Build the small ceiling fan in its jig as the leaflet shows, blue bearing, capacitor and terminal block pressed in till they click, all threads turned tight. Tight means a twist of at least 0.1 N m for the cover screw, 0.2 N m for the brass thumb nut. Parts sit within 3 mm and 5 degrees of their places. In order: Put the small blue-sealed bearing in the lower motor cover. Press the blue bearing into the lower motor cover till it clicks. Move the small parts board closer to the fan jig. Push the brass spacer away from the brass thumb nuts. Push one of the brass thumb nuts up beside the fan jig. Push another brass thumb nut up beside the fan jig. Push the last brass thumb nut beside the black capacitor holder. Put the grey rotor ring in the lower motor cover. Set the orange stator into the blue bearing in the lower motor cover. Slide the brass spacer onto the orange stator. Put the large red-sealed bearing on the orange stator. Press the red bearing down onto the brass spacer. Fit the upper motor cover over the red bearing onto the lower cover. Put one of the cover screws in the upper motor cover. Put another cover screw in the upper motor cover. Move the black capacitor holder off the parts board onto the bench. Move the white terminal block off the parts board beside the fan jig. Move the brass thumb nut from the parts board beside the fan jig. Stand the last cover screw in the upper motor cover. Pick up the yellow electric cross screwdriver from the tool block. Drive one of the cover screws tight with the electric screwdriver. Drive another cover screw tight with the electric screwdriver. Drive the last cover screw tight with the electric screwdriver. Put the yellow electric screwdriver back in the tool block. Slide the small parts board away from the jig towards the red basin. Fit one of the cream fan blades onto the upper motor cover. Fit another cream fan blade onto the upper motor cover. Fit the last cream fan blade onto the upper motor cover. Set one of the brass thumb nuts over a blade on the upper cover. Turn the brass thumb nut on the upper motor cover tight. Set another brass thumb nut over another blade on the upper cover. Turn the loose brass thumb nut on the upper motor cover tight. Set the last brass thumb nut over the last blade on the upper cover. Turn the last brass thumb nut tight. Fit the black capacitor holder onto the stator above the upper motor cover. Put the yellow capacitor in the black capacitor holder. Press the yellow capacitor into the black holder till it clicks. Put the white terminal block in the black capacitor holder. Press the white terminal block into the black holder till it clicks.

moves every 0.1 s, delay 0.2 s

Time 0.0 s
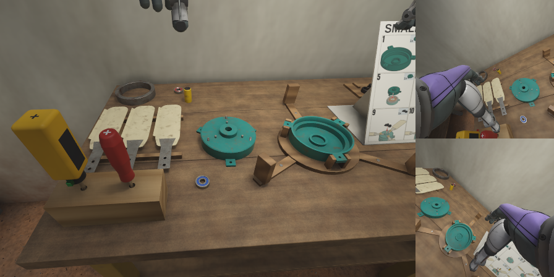C543 R583523327500600500474500597096t515488623i521606624m504606625r487607622e618525257 L486514319500600500525500403096t515512623i521394624m504394625r487393622e426490268 E484542

hold
E491498
E467492
E433484
E399476
E375470
E365467
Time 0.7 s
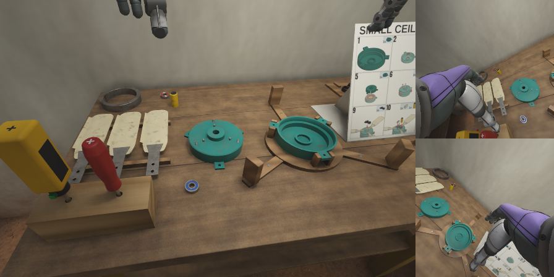C542 R572523335500600500464500593096t515488623i521606624m504606625r487607622e614526270 L477515317500600500536500407096t515512623i521394624m504394625r487393622e422491260 E478541

E373469
E397475
E433484
hold
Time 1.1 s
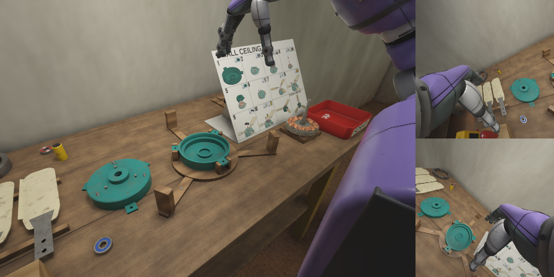C534 R507526359500600500422500563096t515488623i521606624m504606625r487607622e576529323 L434518295500600500578500437096t515512623i521394624m504394625r487393622e416494218 E448533

hold
hold
hold
hold
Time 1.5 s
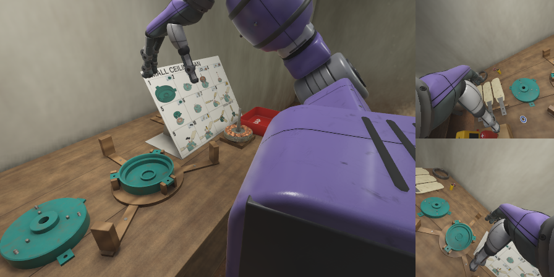C531 R477528358500600500410500543096t515488623i521606624m504606625r487607622e552530339 L420519279500600500590500456096t515512623i521394624m504394625r487393622e420495200 E434530

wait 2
E513503
E538509
E573518
E606525
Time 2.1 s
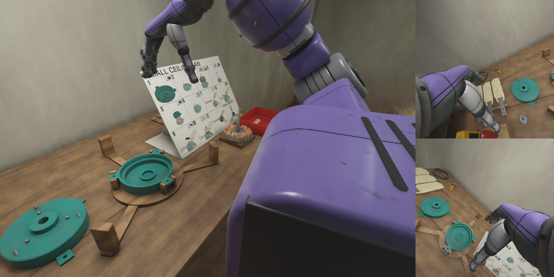C532 R480527358500600500411500545096t515488623i521606624m504606625r487607622e554530338 L421519280500600500589500455096t515512623i521394624m504394625r487393622e419495202 E435530

E630531
E641534
E635533
E614528
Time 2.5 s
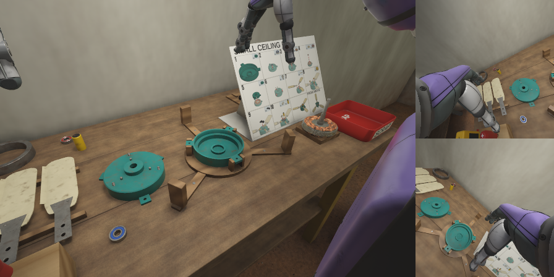C537 R535525353500600500437500578096t515488623i521606624m504606625r487607622e595527304 L450517307500600500563500422096t515512623i521394624m504394625r487393622e416492236 E460536

E581520
hold
hold
hold
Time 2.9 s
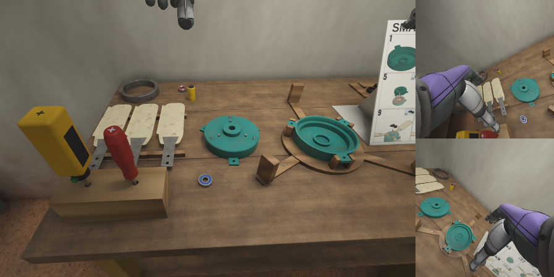C544 R588523323500600500479500598096t515488623i521606624m504606625r487607622e619525252 L491514319500600500521500402096t515512623i521394624m504394625r487393622e428490271 E487543

hold
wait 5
R501501500500499501500
R501502499
R502503499499498501500
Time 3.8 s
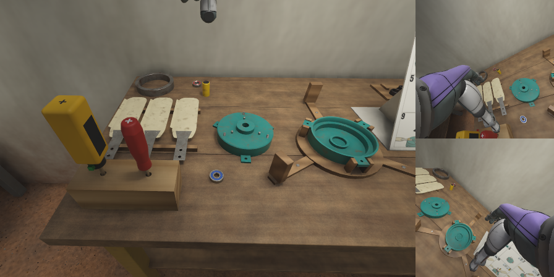C545 R592522319500600500483500599096t515488623i521606624m504606625r487607622e620525246 L494514319500600500517500401096t515512623i521394624m504394625r487393622e430490274 E489543

R502504499499498502500
R502506500499497502500
R501506500499496503500
R500507500498495503500
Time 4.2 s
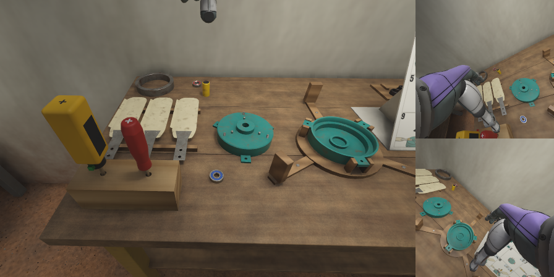C545 R592523318498600499481501598096t515488623i521606624m504606625r487607622e620526246 L494514319500600500517500401096t515512623i521394624m504394625r487393622e430490274 E489543

R499507500498494504500
R498507501499493504500e500509504 Le501500500
R496507502499493504500e499511506 Le500500500
R493507503500491504500e498511509
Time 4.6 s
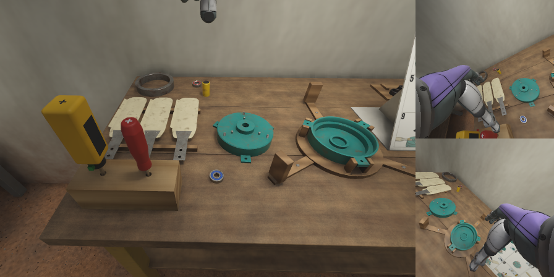C545 R592526318494600497474502597096t515488623i521606624m504606625r487607622e620529246 L494514319500600500517500401096t515512623i521394624m504394625r487393622e430490274 E489543

R490508504499489504500e498511511
R488507505499489504500e497508511
R487504505500489504500e497506512
R485503506501488503500e497505511
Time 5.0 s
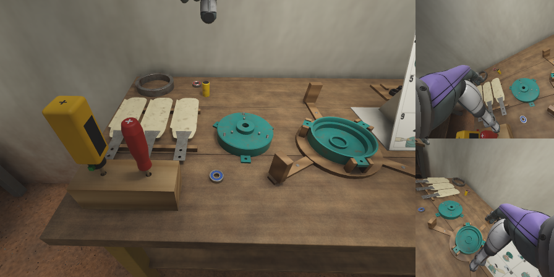C545 R590530319489599495463501593096t515488623i521606624m504606625r487607622e619533249 L494514319500600500517500401096t515512623i521394624m504394625r487393622e430490274 E489543

R484501506501487502500e495504515
R482499506501487502500e495499515
R481497506501487501500e494497516
R480495506502487500500e494495515
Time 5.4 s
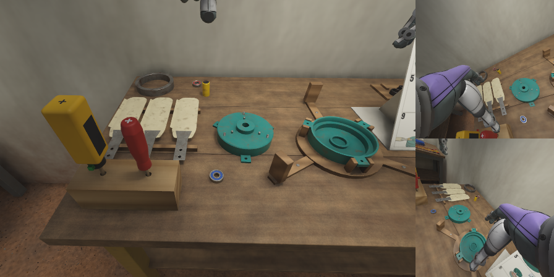C545 R584530321486599493447498585096t515488623i521606624m504606625r487607622e618535255 L494514319500600500517500401096t515512623i521394624m504394625r487393622e430490274 E489543

R480493505503487500500e494494514
R481492505503488499500e494492513
R482491504503488498500e494490513
R483490503502489498500e494487511 Le501500500
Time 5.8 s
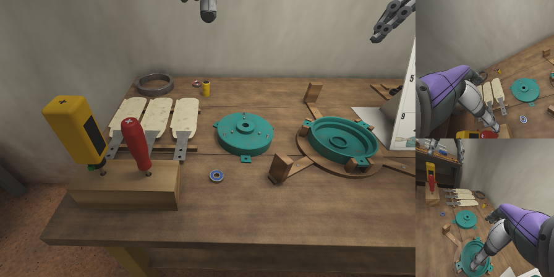C545 R576529324486599493432496573096t515488623i521606624m504606625r487607622e615533261 L494514319500600500517500401096t515512623i521394624m504394625r487393622e430490274 E489543

R485490502502490498500e494486509 Le500501500
R486489501503491497500e494487507
R488490501503492497500e495486506 Le499499499
R490490501503493497500e495486505
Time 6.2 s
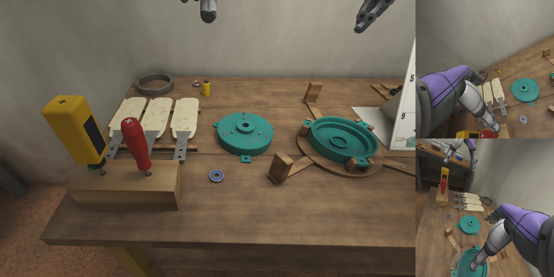C545 R569525325491599494421496561096t515488623i521606624m504606625r487607622e612528266 L494514319500600500517500401096t515512623i521394624m504394625r487393622e430490274 E489543

R492490500502494497500e495487505
R494491499502495497500e496487503
R494492499502495497500e497489501
R496494499502496498500e498490500
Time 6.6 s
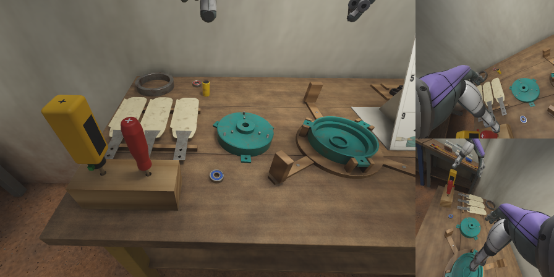C545 R564520326496600497415498552096t515488623i521606624m504606625r487607622e610522268 L494514319500600500517500401096t515512623i521394624m504394625r487393622e430489274 E489543

R497494500502497498500
R498496500
hold
hold
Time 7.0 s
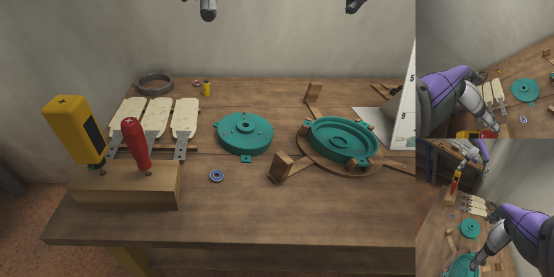C545 R563517326499600500412500547096t515488623i521606624m504606625r487607622e609518269 L494513319500600500517500401096t515512623i521394624m504394625r487393622e430489274 E489543

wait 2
Li501500500r500505501
Lm501500500r500528499
Li502500500m502500500r501560477
Lr502558452
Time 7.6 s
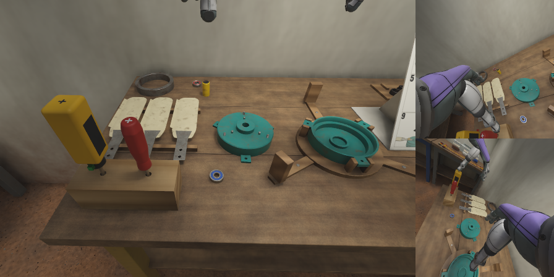C545 R562517326500600500412500547096t515488623i521606624m504606625r487607622e609518269 L494514319500600500517500401096t515512623i522394624m504394625r488397622e430489274 E489543

Lr505533448
hold
Lr500501491
Lr500500497
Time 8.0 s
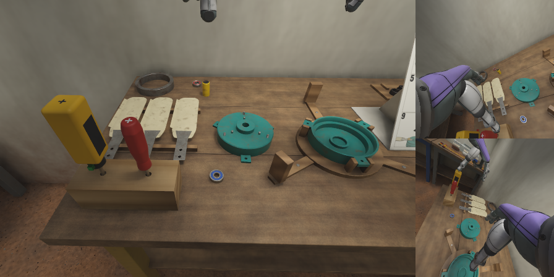C545 R562517326500600500412500547096t515488623i521606624m504606625r487607622e609518269 L494514319500600500517500401096t515512623i523394624m506394625r490460572e430489274 E489543

L500503500500499500500t500496501i501507501m500504500
L501512499500496500500t500490501i501513501m500510500
L502524499500493500500t500489501i500514501m500512500
L504537498500489500500t500487500i500512500m500512500
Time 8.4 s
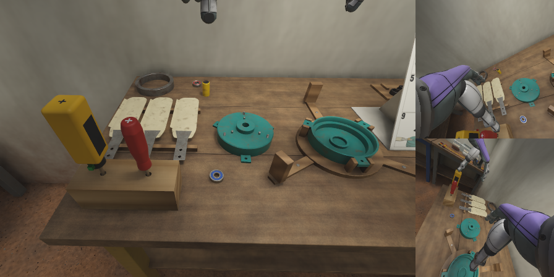C545 R562517326500600500412500547096t515488623i521606624m504606625r487607622e609518269 L494514319500600500518500402096t515510624i524399625m506396625r490460567e430489274 E489543

L505546498500486500500t500488500i500511500m500512500
L505550497500484500500t500487500i500511500m500512500
L505553497500483500500t500487500i500510500m500512500e512517513
L506553497500483500500t500495500i500505500m500505500e515516512
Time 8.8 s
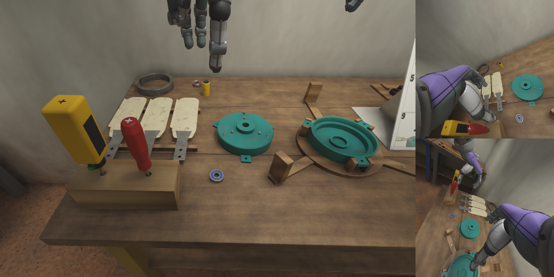C545 R562517326500600500412500547096t515488623i521606624m504606625r487607622e609518269 L496530318500600500534500406065t515494624i524416626m506412625r490460566e431494277 E489543

L506552498500484500500t500497500i500503500m500505500e518508508
L505553497500484501500t500497500m500504500e520509508
L505552497500484500500t500492499i500505499m500504499r500500499e520518511
L505551498500484500500t499500500i500501500m501501500e521526513
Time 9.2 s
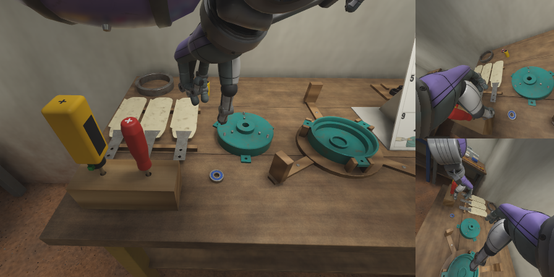C545 R562517326500600500412500547096t515488623i521606624m504606625r487607622e609518269 L498553317500600500556500417049t515486624i524423626m506421625r490460566e437500282 E489543

L505552498500483500500t499500500i500499500e518532513
L505550497500484500500t500502500e517540513
L505543497500487500500i500499500r500500501e512547511
L503532498500490500500e507538507
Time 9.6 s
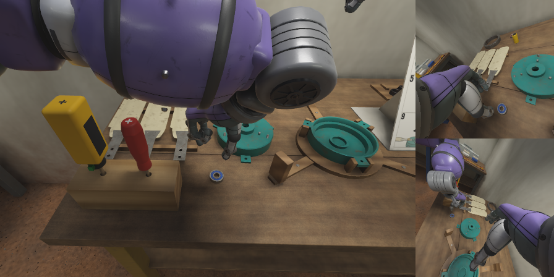C545 R562517326500600500412500547096t515488623i521606624m504606625r487607622e609518269 L500574316500600500574500432044t515483624i524424625m507423625r490460565e446510287 E489543

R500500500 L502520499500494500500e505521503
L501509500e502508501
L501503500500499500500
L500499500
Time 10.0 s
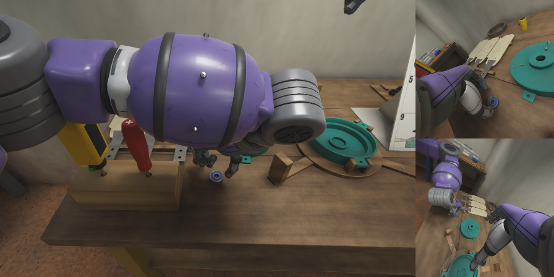C545 R562518326500600500412500547096t515488623i521606624m504606625r487607622e609518269 L502587315500600500581500442045t515483624i524424625m507423625r490460566e450525290 E489543

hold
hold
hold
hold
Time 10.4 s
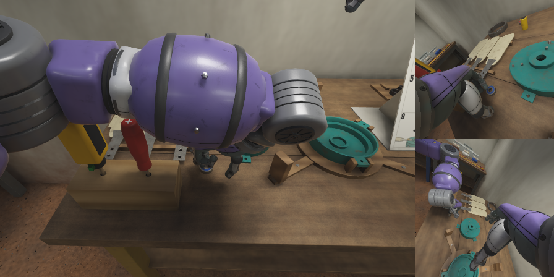C545 R562517326500600500412500547096t515488623i521606624m504606625r487607622e609518269 L502586315500600500582500443045t515483624i524424625m507423625r490460566e450525290 E489543

L497500503
L495500505
L494500506
L495500505501500500500
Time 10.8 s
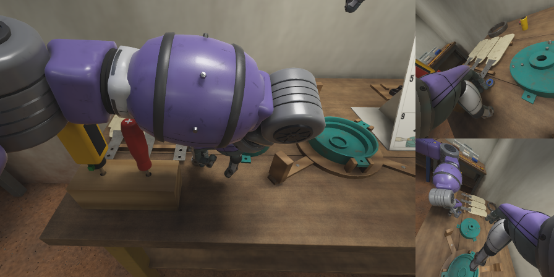C545 R562517326500600500412500547096t515488623i521606624m504606625r487607622e609518269 L501586316500600500582500442045t515483624i524424625m507423625r490460566e450525290 E489543

L496500504
hold
L500500500
hold
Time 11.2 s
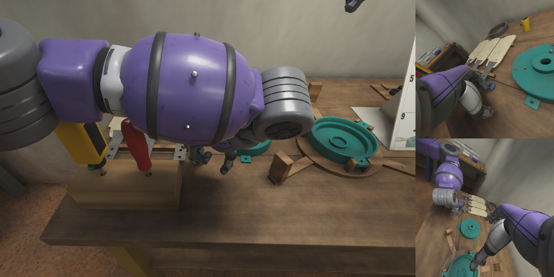C545 R562517326500600500412500547096t515488623i521606624m504606625r487607622e609518269 L499586318500600500582500442045t515483624i524424625m507423625r490460566e448525290 E489543

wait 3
L500491501500499500500
L499483501500496500500
L497486503500489499500
L495494505500482499500
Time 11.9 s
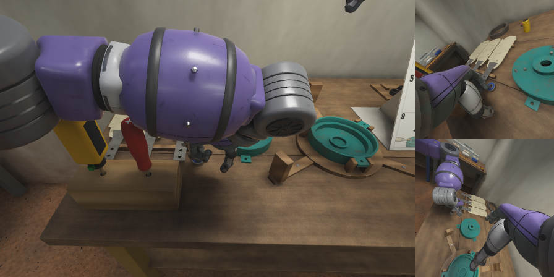C545 R562517326500600500412500547096t515488623i521606624m504606625r487607622e609518269 L499584318500600501582500443045t515483624i524424625m507423625r490460566e448525290 E489543

L494499508499476500500e513504501
L493500509499471500500e515499500
L492500509500468500500e517492499
L491500510500466500500e516492498
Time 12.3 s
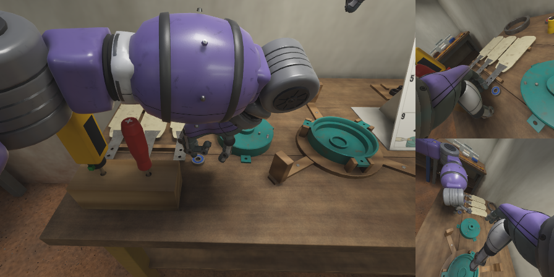C545 R562517326500600500412500547096t515488623i521606624m504606625r487607622e609518269 L497581320500600500595500469045t515483624i524424625m507423625r490460566e450524290 E489543

L491500510500467500500e517496499
L492500510500469500500e515497498
L494501508500474500500e513499498
L495503506500480500500e510502499
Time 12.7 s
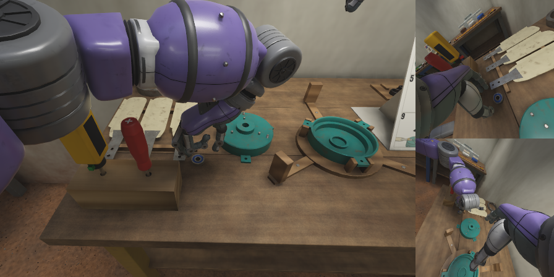C545 R562517326500600500412500547096t515488623i521606624m504606625r487607622e609518269 L493582324501600500599499516045t515483624i524424625m507423625r490460566e457522289 E489543

L497510504500488500500
L498516502500494500500
L499513500
hold
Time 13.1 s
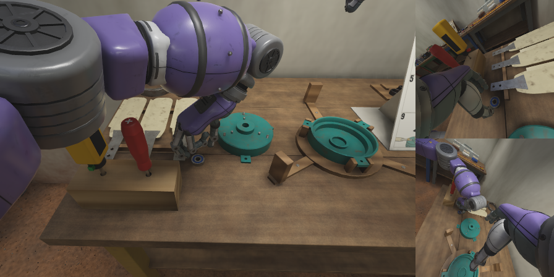C545 R562517326500600500412500547096t515488623i521606624m504606625r487607622e609518269 L492584327501600500591499541045t515483624i524424625m507423625r490460566e462523289 E489543

L500500500
hold
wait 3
L500507501
L500513502501500501500e502512501
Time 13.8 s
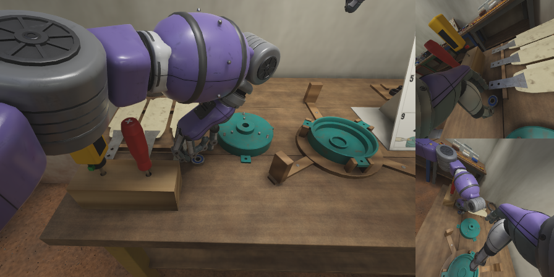C545 R562517326500600500412500547096t515488623i521606624m504606625r487607622e609518269 L492587327501600500591499542045t515483624i524424625m507423625r490460566e462525289 E489543

L500516502e501517501
L500515501e501515501
L500514501e499513500
L500511501
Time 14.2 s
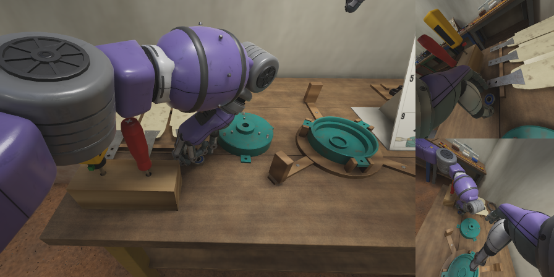C545 R562517326500600500412500547096t515488623i521606624m504606625r487607622e609518269 L492591327500600501591500542045t515483624i524424625m507423625r490460566e462529289 E489543

Lt500498500i500502500m500503500
Lt500492501i500508501m500509500
Lt500488501i500511501m500512500
Lt500489500m500507500
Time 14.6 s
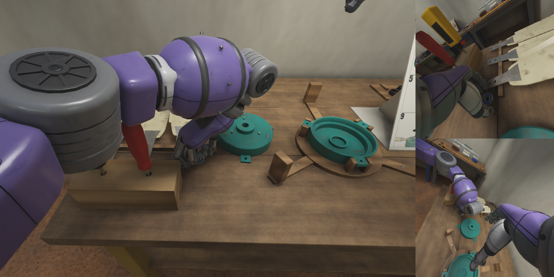C545 R562517326500600500412500547096t515488623i521606624m504606625r487607622e609518269 L491593328498600501591501542042t515482624i523425625m507425625r490460566e463532290 E489543

L502509501t500495500i500506500m500505500
Lt500500499i500509499m500501500
Lt500497499i500506499m499502499
Lt500492498i500508498m499504498r500500498
Lr500500497
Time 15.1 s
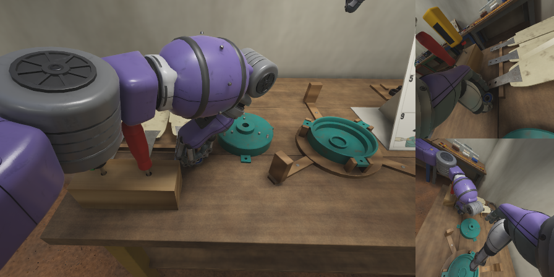C545 R562517326500600500412500547096t515488623i521606624m504606625r487607622e609518269 L491592328497600501591502542028t515474625i524428626m507433626r490460566e463532290 E489543

hold
Lr500500497
hold
Lr500499498
hold
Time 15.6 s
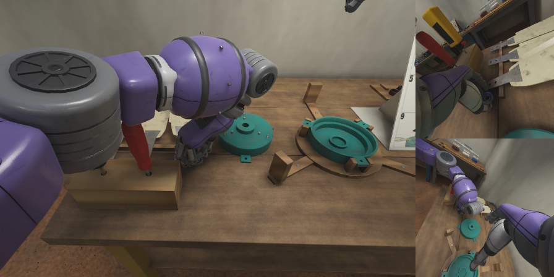C545 R562517326500600500412500547096t515488623i521606624m504606625r487607622e609518269 L491593328498600501591502542026t515471624i524428625m506433625r490460563e463532290 E489543

L503505502
L503500502
L502495501e497492500
L500489501500500498500t500495499i500501501m500506499r500500499e499488501
L500479500t500497499i500501500m500503499e499480499
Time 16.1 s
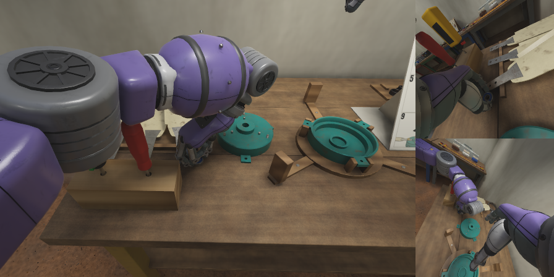C545 R562517326500600500412500547096t515488623i521606624m504606625r487607622e609518269 L492592327499600500591501542020t515469624i523434625m506434625r490459561e463532289 E489543

L500468500t500496499i500501500m500502500r500500499e501470497
Re500499500 L500459500t500495499i500504499m500502500r500499499e504463494
L500454500t501495499m500503500r500499498e507461492
L500462500t500507502i500497501m500498501r500501506e507469492
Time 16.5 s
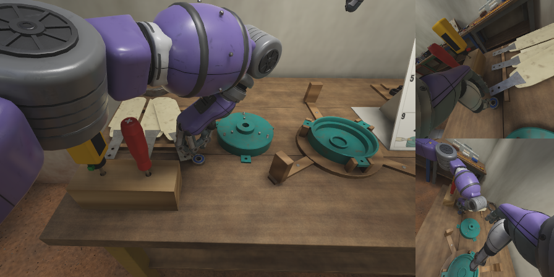C545 R562517326500600500412500547096t515488623i521606624m504606625r487607622e609518269 L491582327500600501591500542011t515464622i523436624m506439624r490459560e462523289 E489543

L500482500i500498501r500501506e505484495
Lt499508502e501498499
Lr500500502
hold
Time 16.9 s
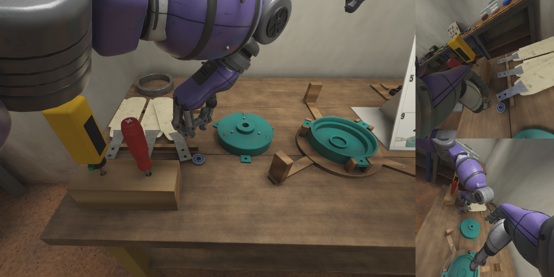C545 R562517326500600500412500547096t515488623i521606624m504606625r487607622e609518269 L492570328500600501591499542016t515468624i523436625m506438625r490459565e464511286 E489543

Lt500502500i500499500m500498500
L501502500499503500500t500508500i500493500m500492500
L501504499498506499500t500513500i500488500m500487500
L503507499496510498500
L503509499494513498500e496509502
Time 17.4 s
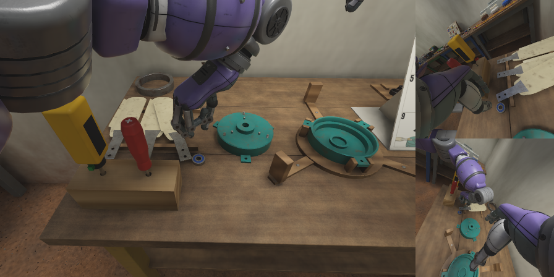C545 R562517326500600500412500547096t515488623i521606624m504606625r487607622e609518269 L492570328500600500591500541023t515472624i523434625m506435625r490459566e464512286 E489543

L504510498493516498500e496511503
L504511498493517497500e494510503
L505511499494517497500e495511503
L505511499494517497500e495511503
